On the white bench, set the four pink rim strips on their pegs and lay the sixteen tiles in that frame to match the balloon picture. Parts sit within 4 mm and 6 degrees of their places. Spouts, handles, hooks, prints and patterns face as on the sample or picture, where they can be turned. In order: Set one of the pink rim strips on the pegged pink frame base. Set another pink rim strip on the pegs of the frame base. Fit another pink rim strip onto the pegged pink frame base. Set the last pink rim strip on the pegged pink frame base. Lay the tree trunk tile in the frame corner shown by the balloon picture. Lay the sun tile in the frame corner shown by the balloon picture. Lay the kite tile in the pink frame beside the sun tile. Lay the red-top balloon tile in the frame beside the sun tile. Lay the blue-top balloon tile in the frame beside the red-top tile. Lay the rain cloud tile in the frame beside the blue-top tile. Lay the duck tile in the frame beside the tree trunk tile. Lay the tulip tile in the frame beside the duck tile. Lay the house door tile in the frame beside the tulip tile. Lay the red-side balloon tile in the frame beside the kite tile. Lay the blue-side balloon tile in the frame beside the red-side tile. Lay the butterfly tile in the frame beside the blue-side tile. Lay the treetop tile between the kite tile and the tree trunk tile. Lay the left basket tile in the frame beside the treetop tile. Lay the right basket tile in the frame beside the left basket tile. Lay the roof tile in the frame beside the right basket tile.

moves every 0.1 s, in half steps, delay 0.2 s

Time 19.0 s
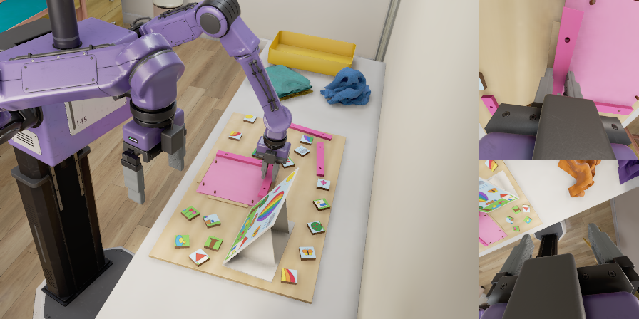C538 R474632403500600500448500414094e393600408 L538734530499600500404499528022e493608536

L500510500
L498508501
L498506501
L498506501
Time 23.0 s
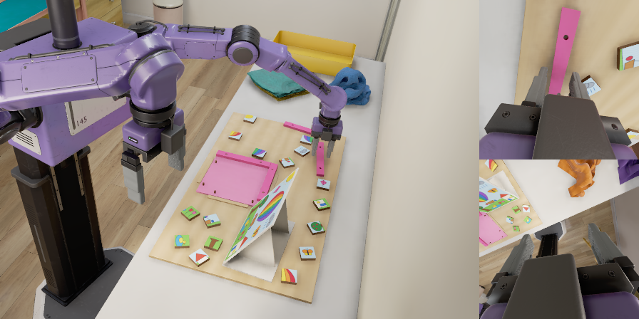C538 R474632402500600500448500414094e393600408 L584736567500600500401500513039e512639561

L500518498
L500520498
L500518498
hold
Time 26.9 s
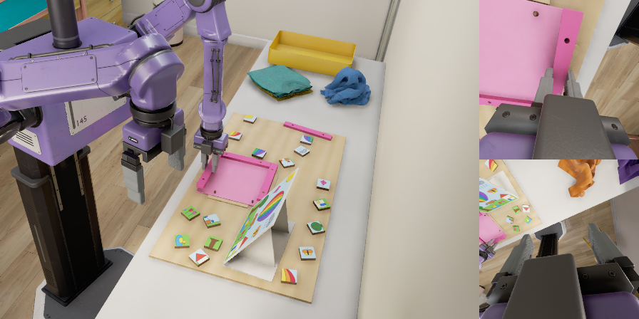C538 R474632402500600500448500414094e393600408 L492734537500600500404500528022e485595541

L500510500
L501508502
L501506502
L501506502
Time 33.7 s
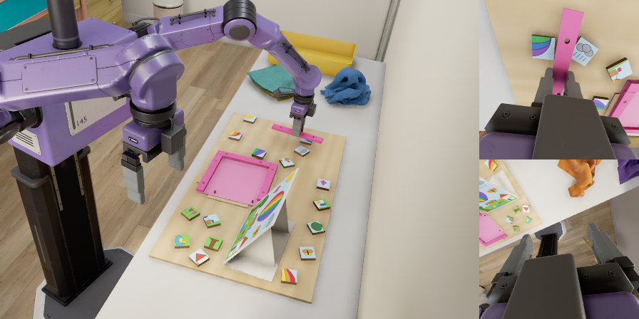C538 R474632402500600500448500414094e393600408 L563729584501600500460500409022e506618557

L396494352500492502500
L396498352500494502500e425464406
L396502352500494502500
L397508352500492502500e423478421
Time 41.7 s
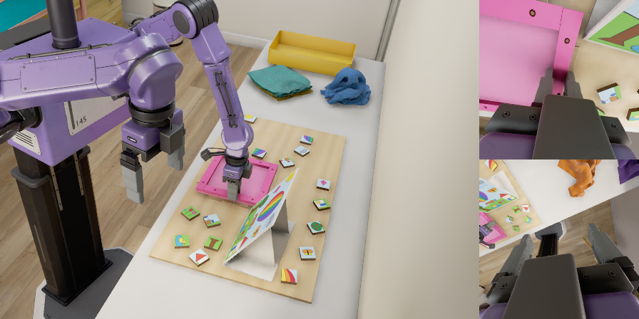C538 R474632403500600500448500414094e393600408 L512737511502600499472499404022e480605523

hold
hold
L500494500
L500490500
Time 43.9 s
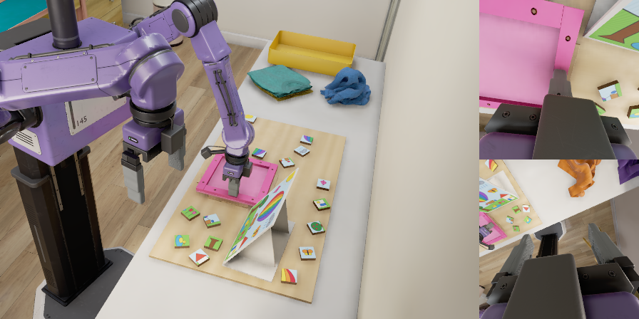C538 R474632403500600500448500414094e393600408 L511736511500600500471500404000e479604523

L500528500
L500534500
L500538500
L500544500
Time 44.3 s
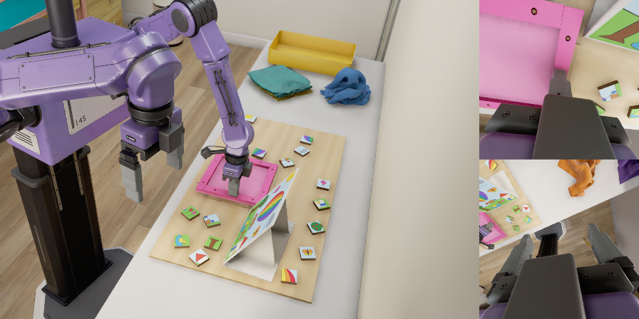C538 R473632403500600500448500414094e393600408 L511736511500600499471500404000e480604523

L500548500
hold
hold
L509506498500500502510
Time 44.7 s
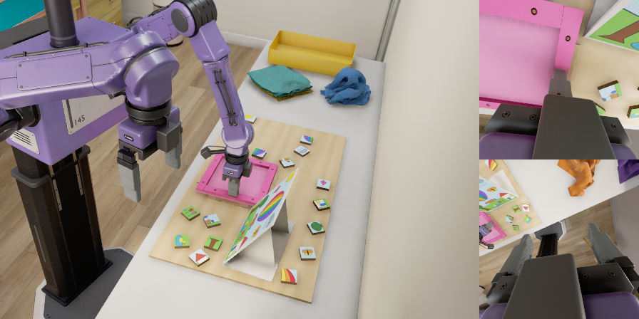C538 R473632403501600500448500414094e393600408 L511736511501600499471499404000e481605523

L509506498500500502505
hold
hold
R499502496
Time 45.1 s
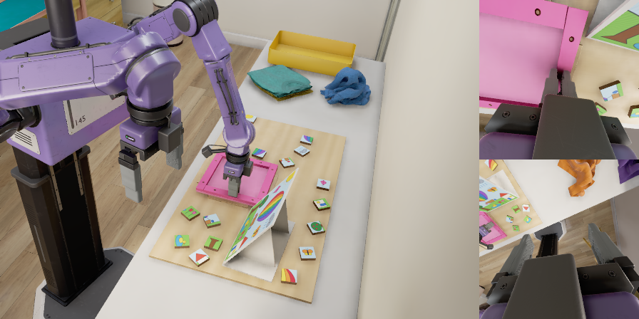C538 R474632403500600500448500414094e393600408 L512736512499600499471499404001e481604524

L503506495500500498500
hold
L503504497
L503498497
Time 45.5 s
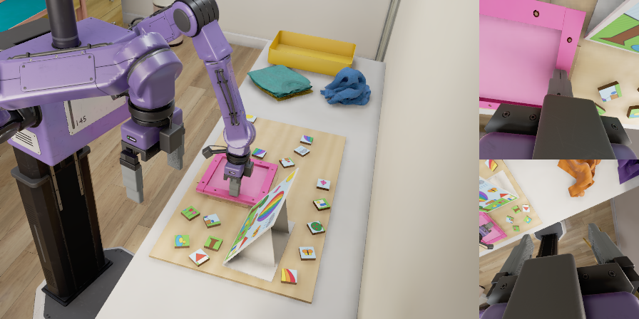C538 R474632403500600500448500414094e393600408 L512736511500600499471499404000e481604524

L501496494500500500536
L498494491
L496494493
hold
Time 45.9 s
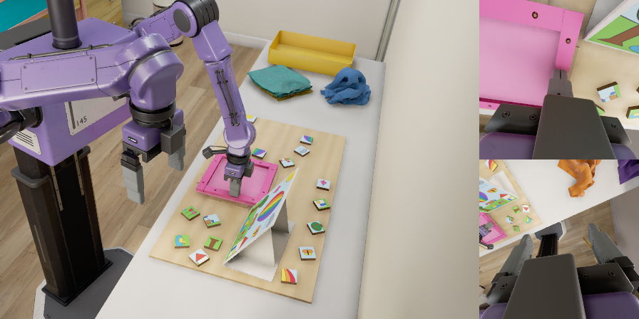C538 R474632402500600500448500414094e393600408 L512735511500600499471499404000e480604524

hold
hold
hold
L500508500
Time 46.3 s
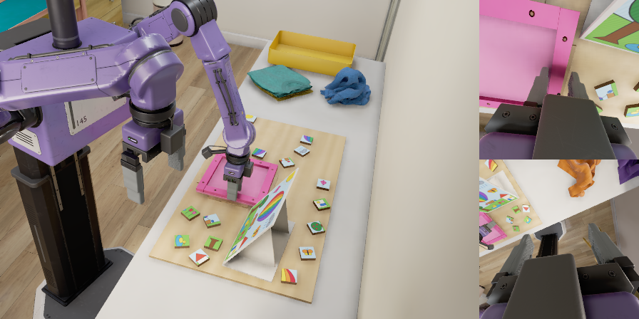C538 R474632402500600500448500414094e393600408 L512735510500600499471499404036e479603523

L500516502500498500500
L500518502
L500516502
hold
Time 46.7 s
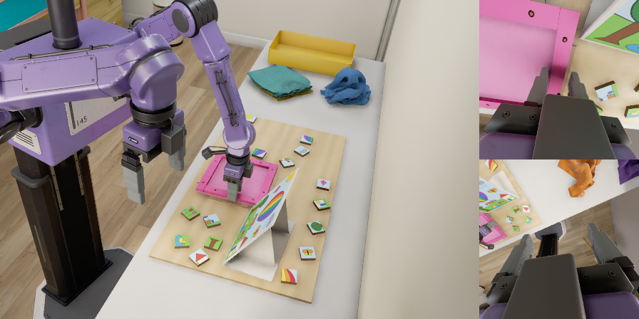C538 R474632402500600500448500414094e393600408 L512736510500600499472499404036e480604523

hold
hold
L500500502500500500476
hold
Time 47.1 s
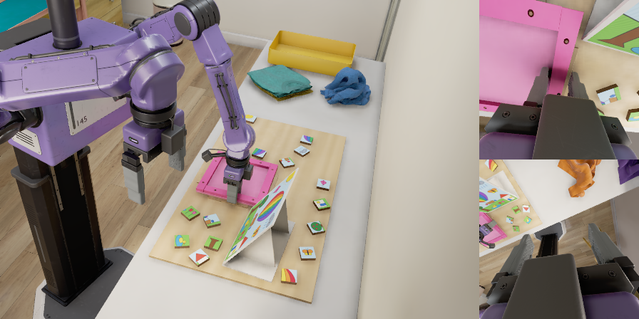C538 R474632402500600500448500414094e393600408 L512738510500600499472499404036e481605523

L500500500
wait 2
L500500502
L499500506
hold
L499502506
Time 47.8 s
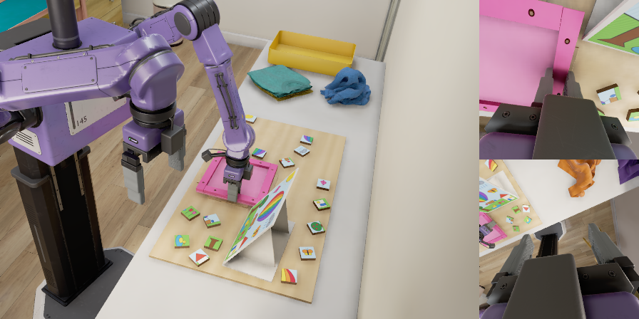C538 R474632402500600500448500414094e393600408 L512737510500600499472499404022e481605523

L499506504
L500508502
L500510502
L500512502
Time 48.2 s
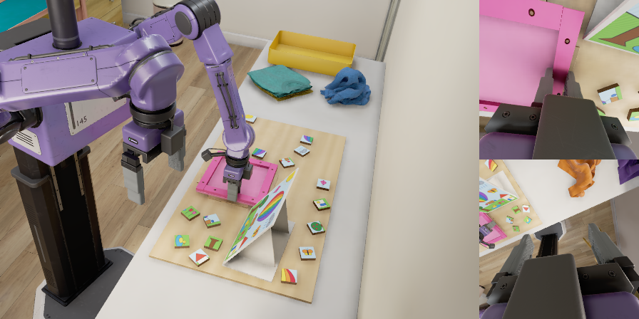C538 R474632402500600500448500414094e393600408 L512737511500600499472499404022e481605523

hold
hold
L500506502
L500502502
L501500504
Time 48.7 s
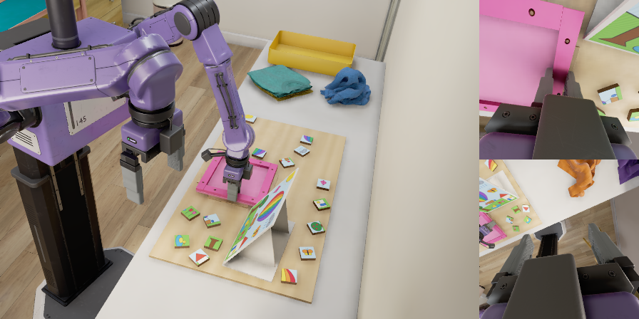C538 R474632402500600500448500414094e393600408 L511738511500600500472500404022e481606523

L500500506
hold
hold
L501500504
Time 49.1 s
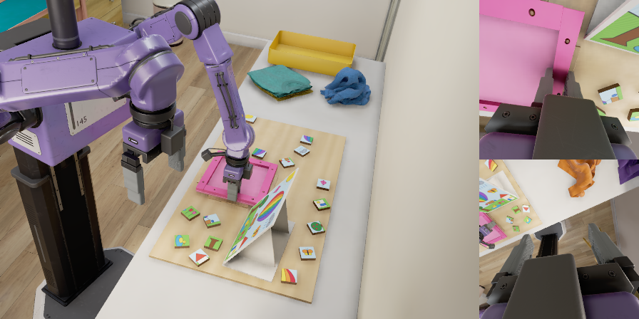C538 R474632402500600500448500414094e393600408 L511738511500600499472499404022e481605523

hold
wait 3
L500504500
L500506500
L500508500
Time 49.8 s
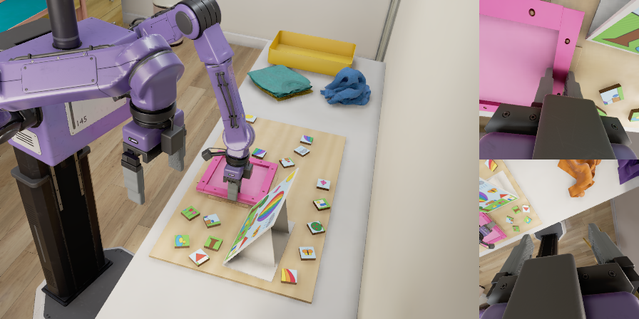C538 R474632402500600500448500414094e393600408 L512738511500600499472499404022e481605524

L500508500
hold
hold
hold
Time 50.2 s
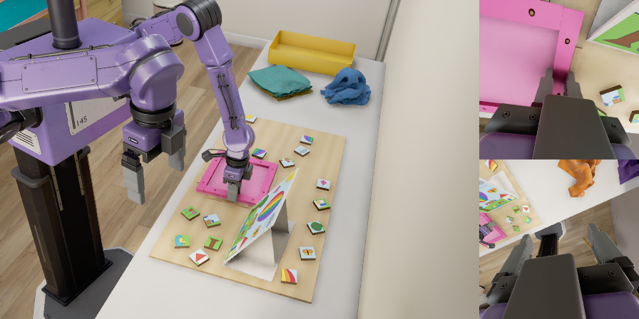C538 R474632402500600500448500414094e393600408 L512739511500600499472499404022e482606523

hold
L500502500
L500502500500500500513
hold
hold
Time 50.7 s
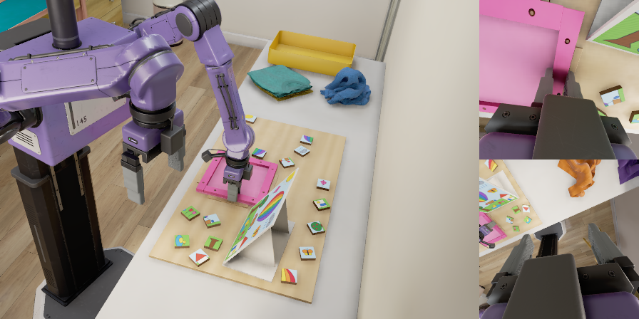C538 R474632402500600500448500414094e393600408 L512739511500600500472500404022e482606523

hold
L500496500
L499486498
L497472489
L489456462500502500500
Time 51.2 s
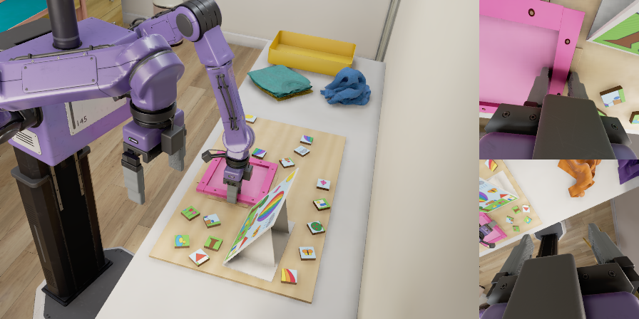C538 R474632402500600500448500414094e393600408 L512739511500600500472500404035e482606523

L483446438e459468492
L481458444e482474508
L490476466e511482528
Le533492539
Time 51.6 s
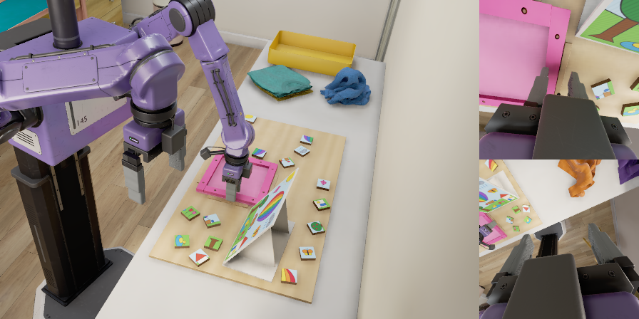C538 R474632403500600500448500414094e393600408 L510733507500600500472500404035e477602522

Le540496545
Le544500546
L500500500e542502546
Le541504548
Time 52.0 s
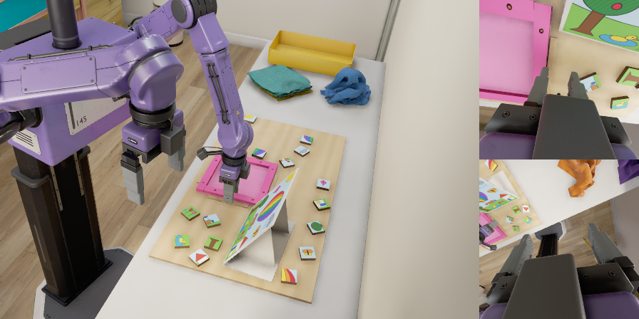C538 R474632402500600500448500414094e393600408 L509730502500600500472500404035e480600527

Le543506550
Le544510553
Le546514555
L500500498500500500511e544520555
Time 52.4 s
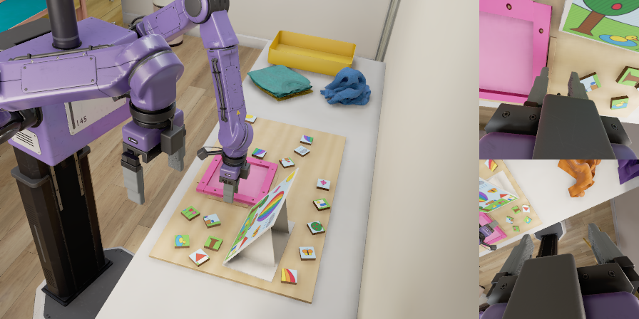C538 R474632402500600500448500414094e393600408 L509730502500600500472500404035e487601535

L490494460e527520523
L477488412500502498500e506522477
L466490367500504498500
L458502349500504500500
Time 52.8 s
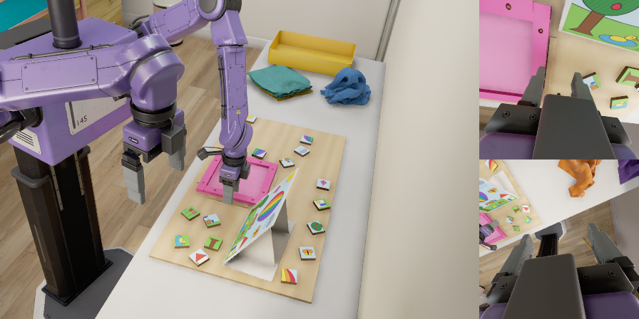C538 R474632403500600500448500414094e393600408 L509730501499600500472499404046e494603543

L457520353500504500500
L461534370498504500500
L471540404
L481538437
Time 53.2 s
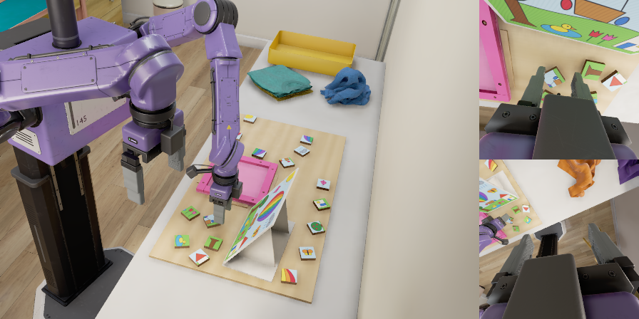C538 R474632402500600500448500414094e393600408 L503730479500600500470500405046e491610530

L490526466498502501500
hold
hold
L500502500
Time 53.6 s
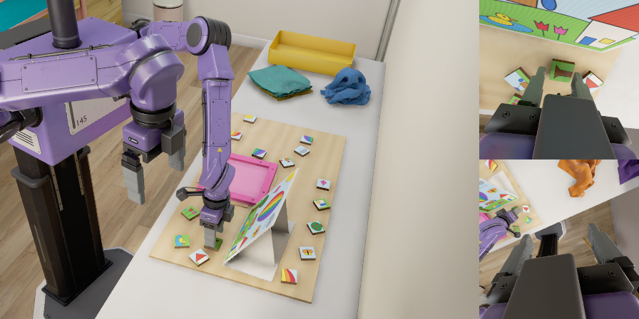C538 R474632402500600500448500414094e393600408 L499736466500600500469500405046e488618521

hold
hold
L500508500
L500514500
L500516500
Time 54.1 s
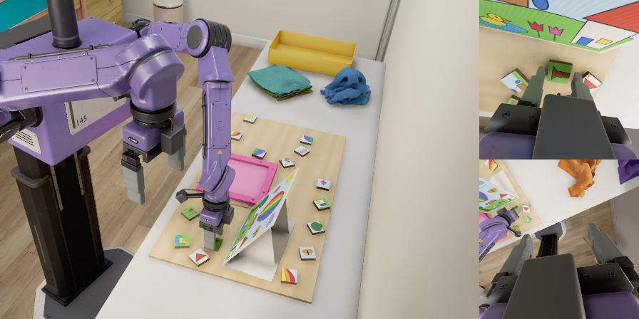C538 R474632402500600500448500414094e393600408 L499736465500600499468499405046e489619520

L500512500
hold
hold
hold
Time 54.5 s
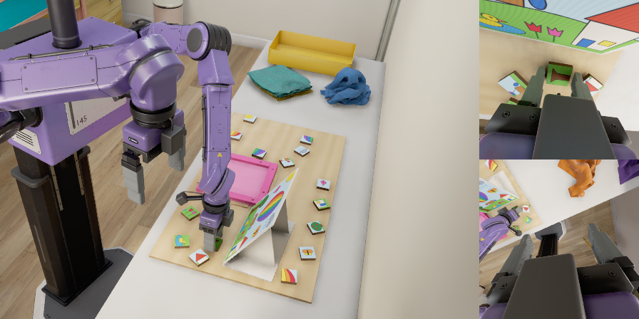C538 R474632402500600500448500414094e393600408 L499738465500600499468499405046e489620520

L500500500500498500481
hold
hold
hold
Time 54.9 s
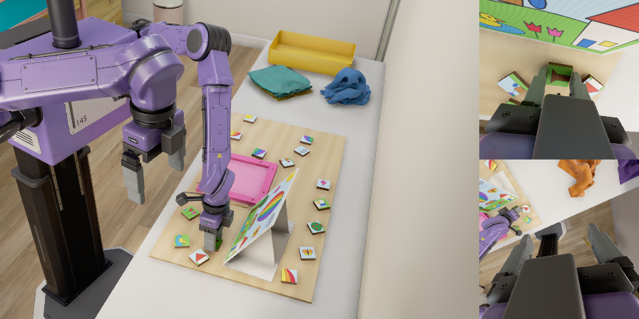C538 R474632402500600500448500414094e393600408 L499739465500600499468499405038e489621520

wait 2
L502486509e505490512
L503470521e505472522
L504454557500496500500e506444543
R500498502 L507444595500486500500e505422563
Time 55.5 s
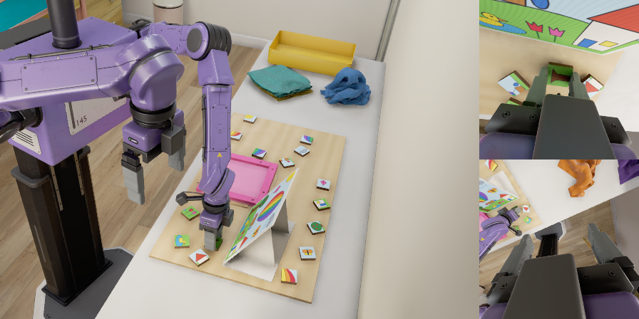C538 R474632402500600500448500414094e393600408 L499738465500600499469499405038e489620520

L509448634502466500500e497408576
L510458662502442500500e488408579
L509472676502418500500e479416573
L510482680502402500500
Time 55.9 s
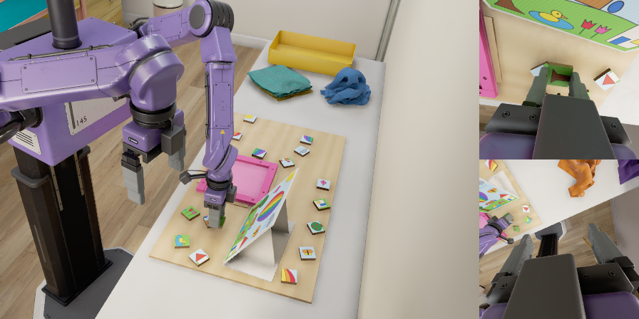C538 R474632402500600500448500414094e393600408 L500729481500600499479499402038e489609529

L510490680502392500500
L511496682502388500500
L511504682500388500500
L512512681500388500500
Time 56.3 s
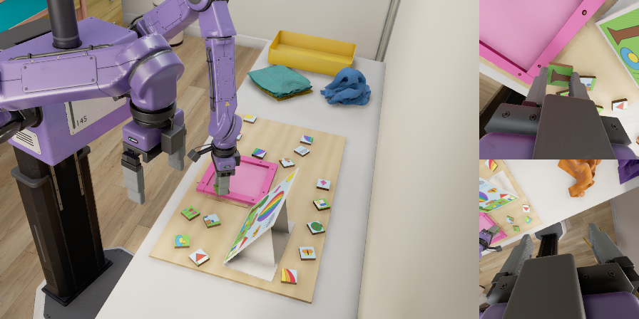C538 R474632402500600500448500414094e393600408 L502726510500600499533499406038e486596540

L512522672502392500500
L510530655502400500500
L509532620502420499500
L506532582502444499500
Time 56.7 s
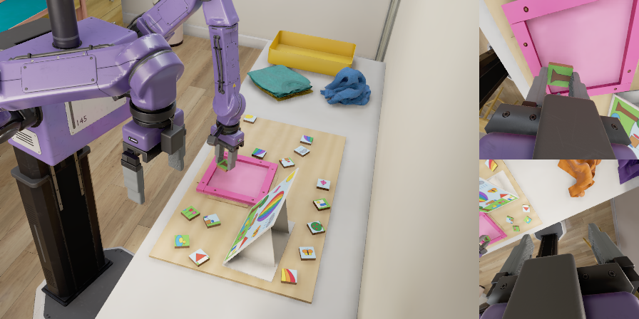C538 R474632403500600500448500414094e393600408 L504729539500600499582499443038e486592551

L503522544502468499500
L501512521
hold
hold
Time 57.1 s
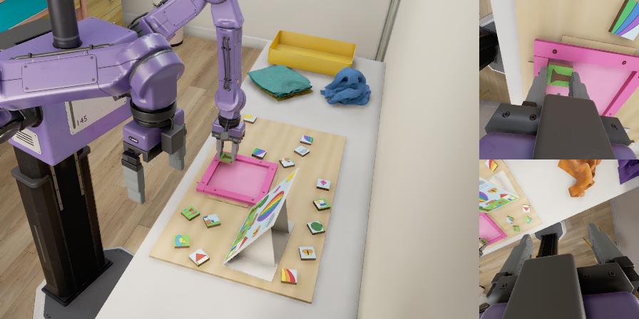C538 R474632403500600500448500414094e393600408 L505733552501600500596499471038e491595557

hold
L500502500
L500504498500498500500
L500508498
L500510498
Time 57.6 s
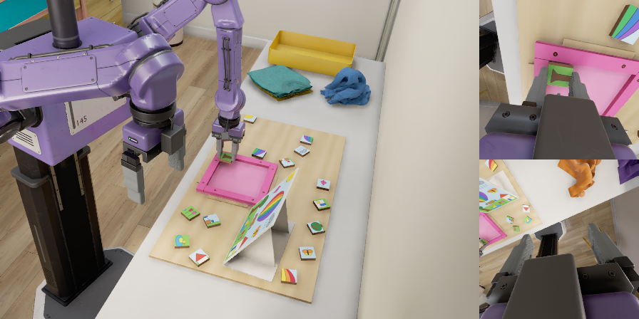C538 R474632403500600500448500414094e393600408 L505734553501600500596499472038e492596557

L500512500
L500512502
L498510501
L498508501
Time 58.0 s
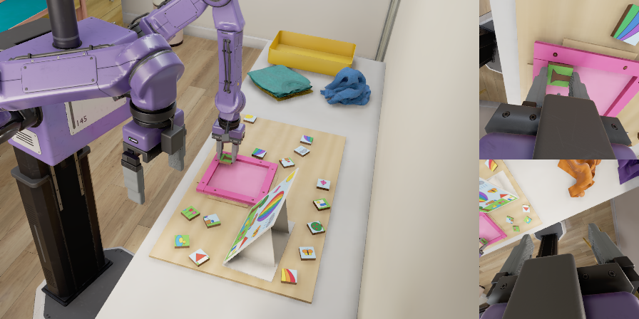C538 R474632402500600500448500414094e393600408 L505735553501600500596499473038e493597556

hold
hold
hold
L500500502500500500513
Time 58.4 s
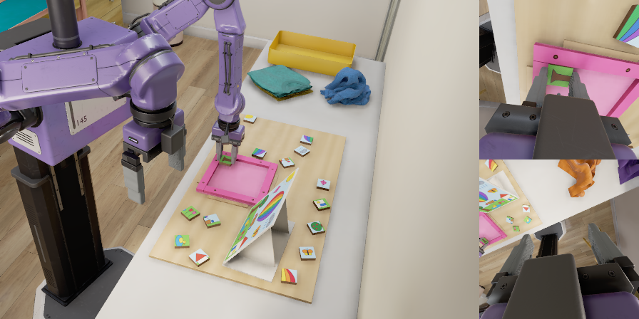C538 R474632403500600500448500414094e393600408 L505737553501600500596499473038e494598556

hold
hold
hold
L500498500
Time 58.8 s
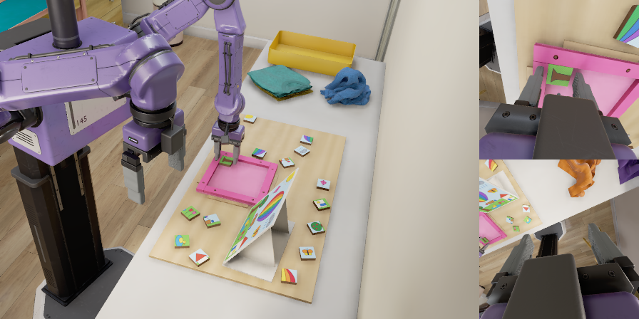C538 R474632402500600500448500414094e393600408 L505737553501600500596499473051e494598556

L502486507
L505474520
L517460554500502500500
L528456592
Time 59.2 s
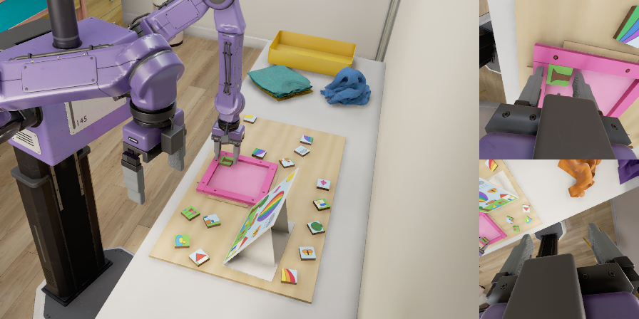C538 R474632402500600500448500414094e393600408 L505736553501600500596499473051e494598556

L538462627500504502500e475476630
L544474652e474492644
L547486665502504500500e473508646
L546496669502504500500e471522639
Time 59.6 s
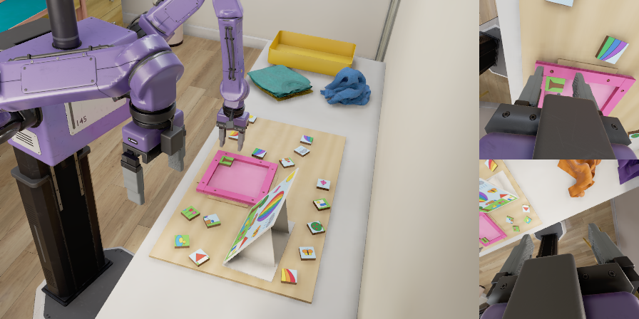C538 R474632402500600500448500414094e393600408 L509729565501600500596499472051e490593570

L545506670502506500500
L544516668502506500500e482546605
L542528659e499554578
L540538642502504500500e513556553
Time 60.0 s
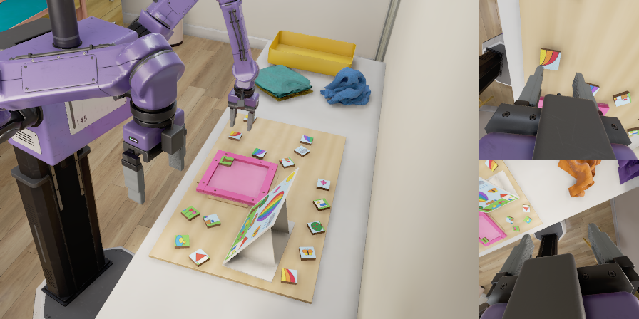C538 R474632403500600500448500414094e393600408 L517728592500600499595499469051e485595595

L530538607e521550532
L521534571e523540516
L511522538502502499500
hold
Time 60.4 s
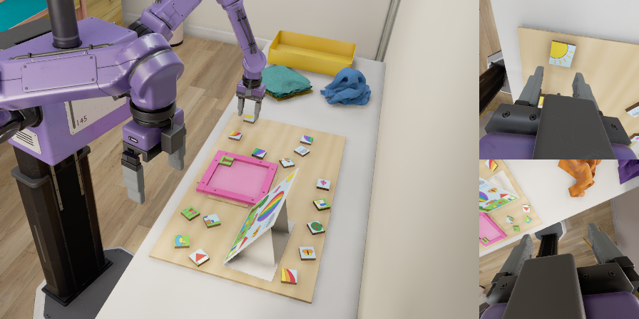C538 R474632403500600500448500414094e393600408 L523733616500600499594500467051e485604606

hold
hold
L502500500
hold
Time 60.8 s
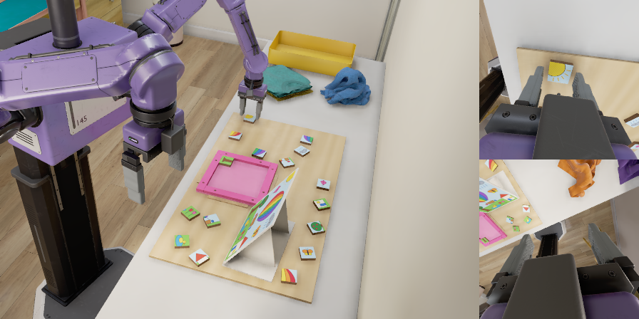C538 R474632402500600500448500414094e393600408 L525736621500600500594500466051e487607607

L502504500
L502510499
L502514499
L500516498
hold
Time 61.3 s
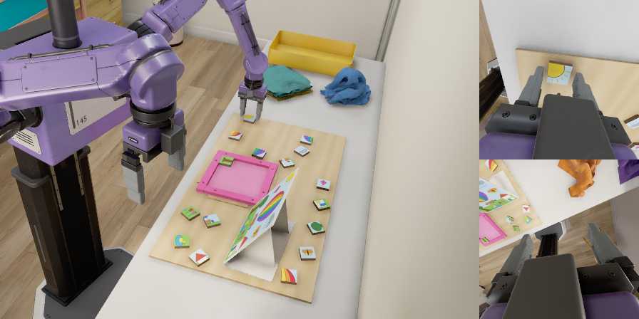C538 R474632403500600500448500414094e393600408 L525737621500600500594500466051e488608607

L500506500
hold
hold
hold
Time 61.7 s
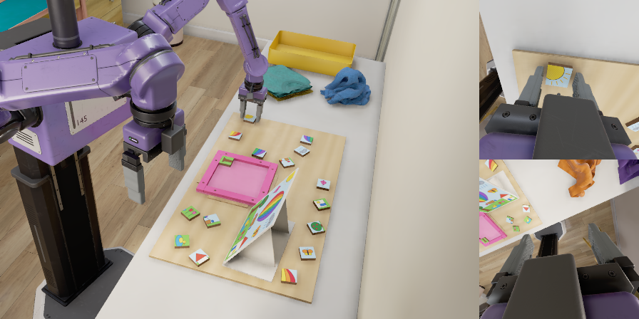C538 R474632403500600500448500414094e393600408 L525739620500600500594500466051e489609607

L500500500500500500476
hold
hold
hold
hold
